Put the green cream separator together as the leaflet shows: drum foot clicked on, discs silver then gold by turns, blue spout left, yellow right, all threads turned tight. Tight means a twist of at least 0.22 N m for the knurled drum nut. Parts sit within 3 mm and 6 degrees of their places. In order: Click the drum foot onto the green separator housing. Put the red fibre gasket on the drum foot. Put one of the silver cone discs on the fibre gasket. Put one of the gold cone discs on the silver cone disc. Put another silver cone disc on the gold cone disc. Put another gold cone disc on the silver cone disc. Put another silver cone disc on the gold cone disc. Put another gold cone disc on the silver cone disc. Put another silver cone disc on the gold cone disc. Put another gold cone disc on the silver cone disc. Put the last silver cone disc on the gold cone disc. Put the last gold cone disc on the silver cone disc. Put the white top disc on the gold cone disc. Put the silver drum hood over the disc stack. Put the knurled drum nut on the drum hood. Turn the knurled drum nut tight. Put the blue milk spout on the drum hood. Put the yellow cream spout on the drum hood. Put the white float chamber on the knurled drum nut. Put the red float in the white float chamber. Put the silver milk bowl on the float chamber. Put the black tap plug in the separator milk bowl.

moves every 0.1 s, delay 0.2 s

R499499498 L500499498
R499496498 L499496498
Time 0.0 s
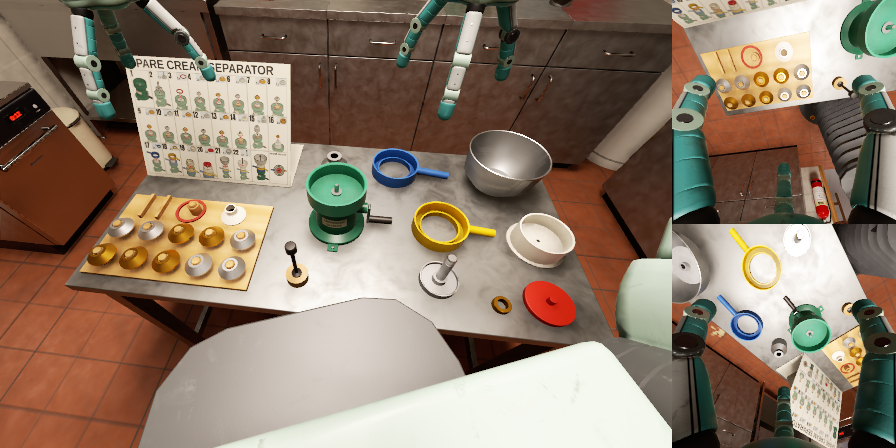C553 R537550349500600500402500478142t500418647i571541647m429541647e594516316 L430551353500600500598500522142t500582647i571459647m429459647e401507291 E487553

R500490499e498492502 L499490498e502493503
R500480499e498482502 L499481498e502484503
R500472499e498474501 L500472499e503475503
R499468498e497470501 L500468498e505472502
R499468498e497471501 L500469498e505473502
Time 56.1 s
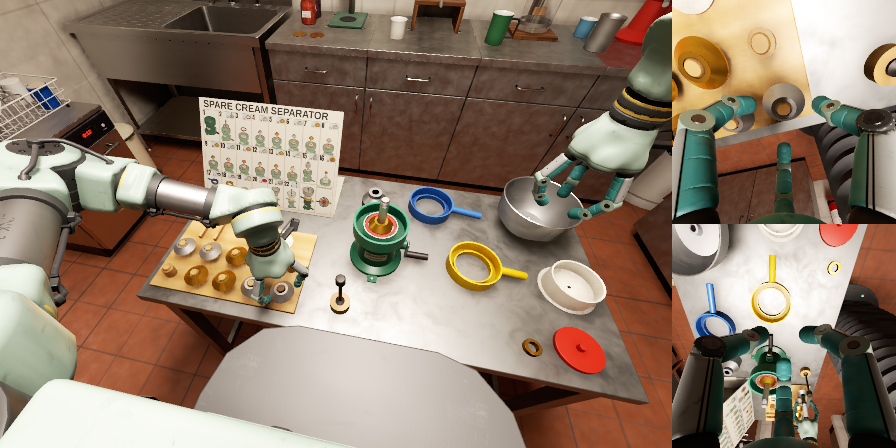C551 R593588333500600500438500422038t500473647i523513647m477513646e626534270 L464647327500600500600500501066t500541647i535480646m464479647e397566323 E511550

L500519500
L500520500
L500517499501500500500
L499513499
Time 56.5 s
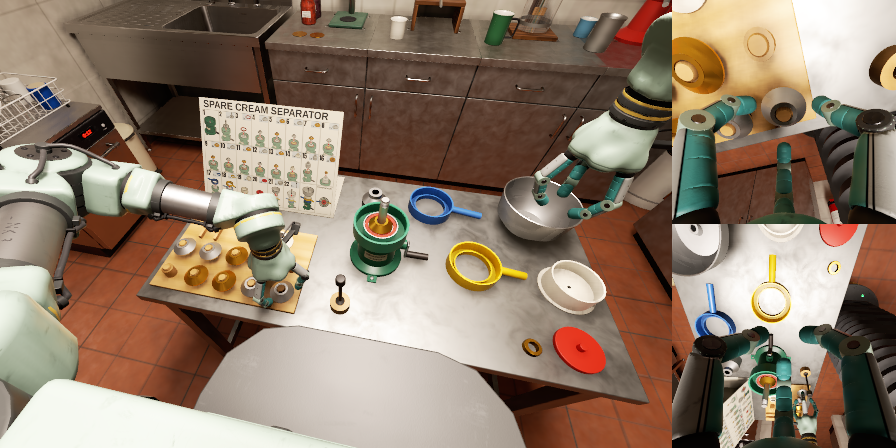C551 R593588333500600500438500422038t500473647i523513647m477513646e626534270 L464652327500600500600500501066t500541647i535480646m464479647e398570323 E511550

hold
hold
L500499499
hold
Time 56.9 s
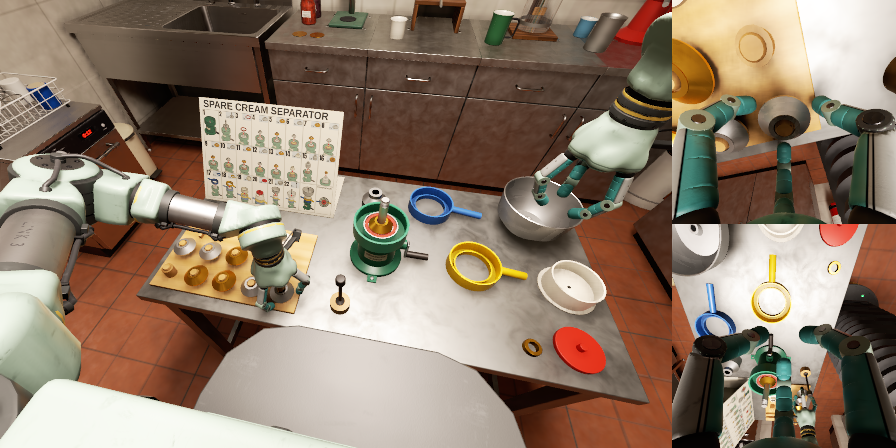C551 R593588333500600500438500422038t500473647i523513647m477513646e626534270 L464657327500600500600500501066t500541647i535480646m464479647e399572323 E511550

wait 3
L500499499
hold
hold
L500499500t500495500i496502500m504502500
hold
Lt500495500i496502500m504502500
Lt500495500i496503500m504503500
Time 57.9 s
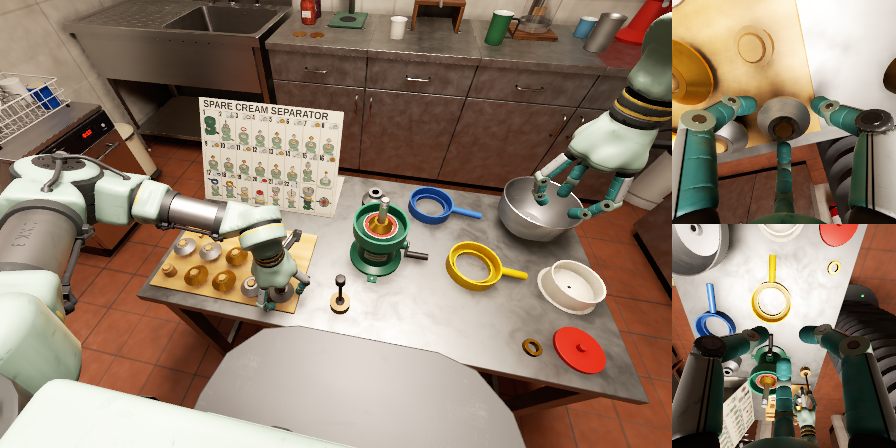C551 R593588333500600500438500422038t500473647i523513647m477513646e626534270 L464657328500600500600500501060t500538647i533481646m467481647e399572323 E511550

Lt500498499m503502499
Lt500495499i493504498m508504498
hold
Lt500494499i493504498
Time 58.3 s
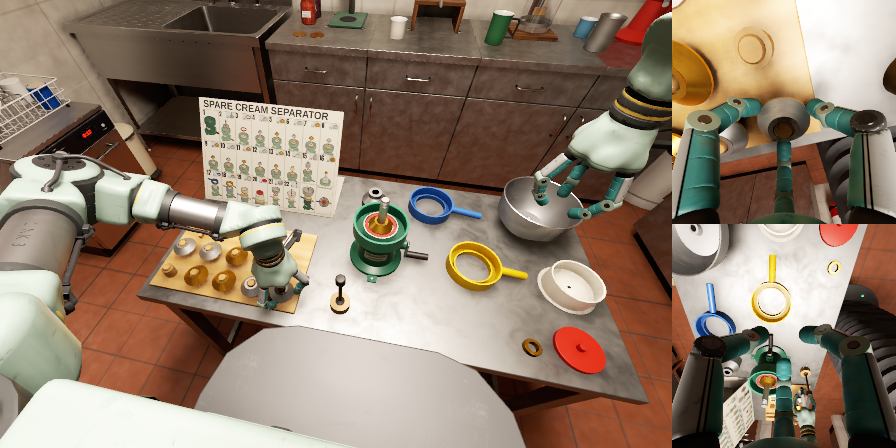C551 R593588333500600500438500422038t500473647i523513647m477513646e626534270 L464657328500600500600500501054t500535646i530483647m469482646e399572323 E511550

hold
Lm506504498
L500494499
L500487499
L501475500
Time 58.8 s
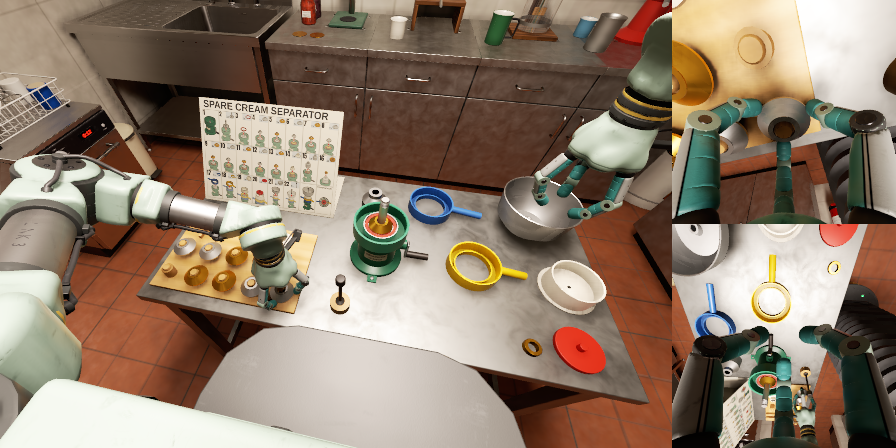C551 R593588333500600500438500422038t500473647i523513647m477513646e626534270 L464657328500600500600500501053t500534646i530483646m470483646e399572323 E511550

L505465501
L512454506
L522446510
L531441515
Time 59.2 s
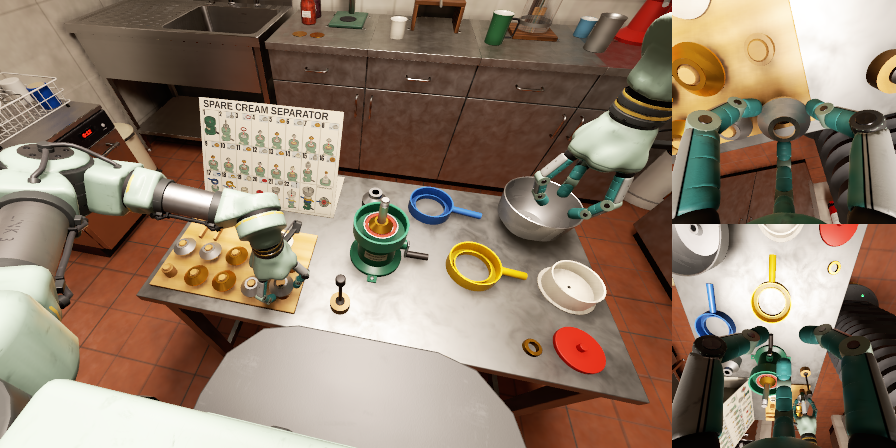C551 R593588333500600500438500422038t500473647i523513647m477513646e626534270 L466646329500600501600500501053t500534646i530483646m470483646e399565324 E511550

L537442518
L542445521
L545448523
L549452524
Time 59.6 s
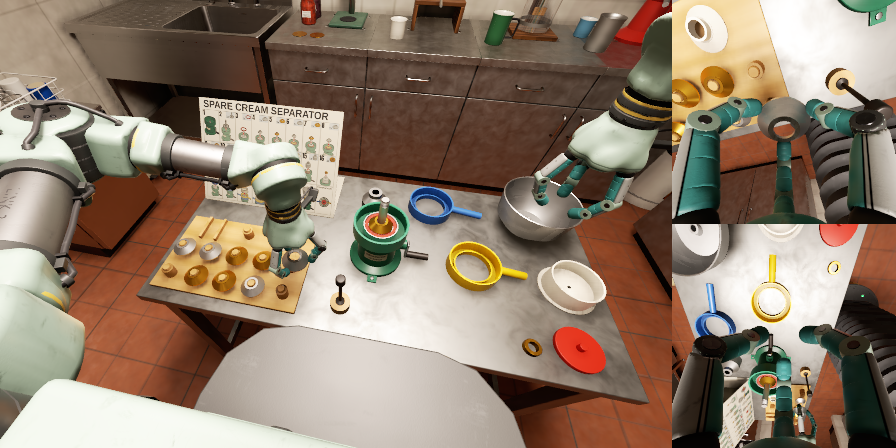C551 R593588333500600500438500422038t500473647i523513647m477513646e626534270 L479626335500600500600500501053t500534646i530483646m470483646e410553330 E511550

L551456525
L554462527500500500500
L557469529
L558479529
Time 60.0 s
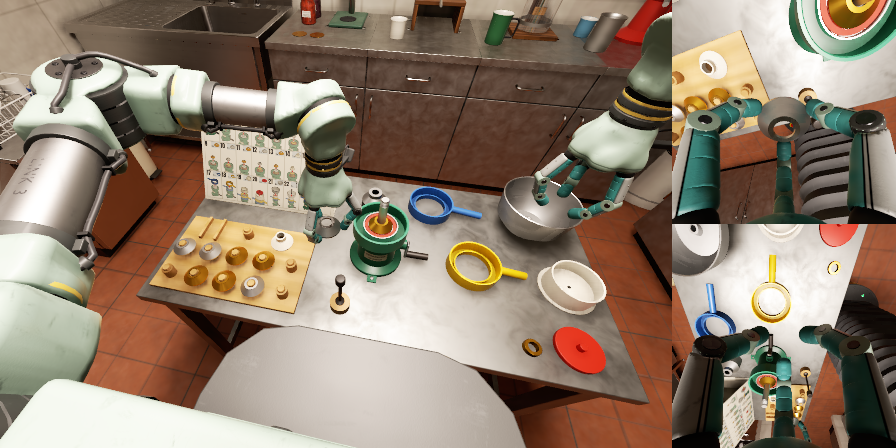C551 R593588333500600500438500422038t500473647i523513647m477513646e626534270 L497610344500600500600500501053t500534646i530483646m470483646e428543335 E511550

L558491529
L550501525
L537508519
L521509511
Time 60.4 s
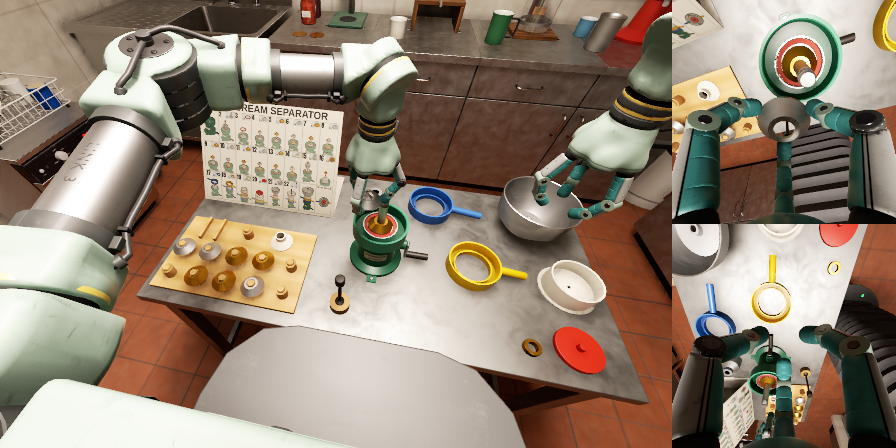C551 R593588332500600500438500422038t500473647i523513647m477513646e625534270 L518605354500600499600500501053t500534646i530483646m470483646e451540335 E511550

L508506505
hold
hold
hold
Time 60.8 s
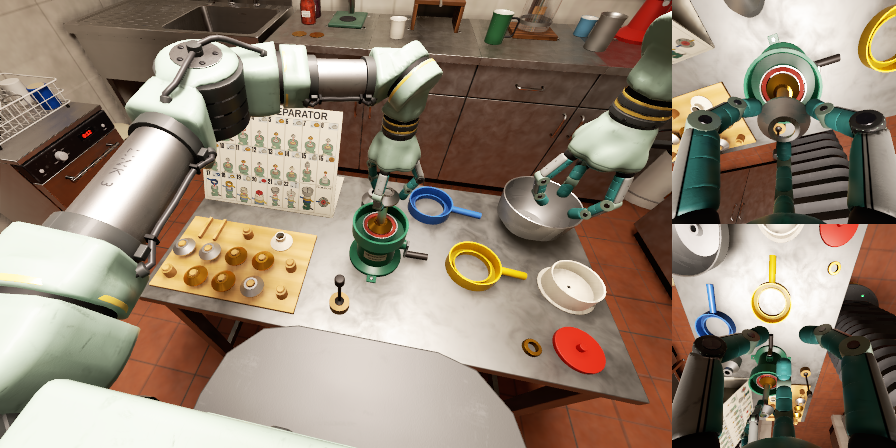C551 R592588332500600500438500422038t500473647i523513647m477513646e625534270 L524608357500600500600500501053t500534646i530483646m470483646e457542335 E511550

hold
hold
hold
hold
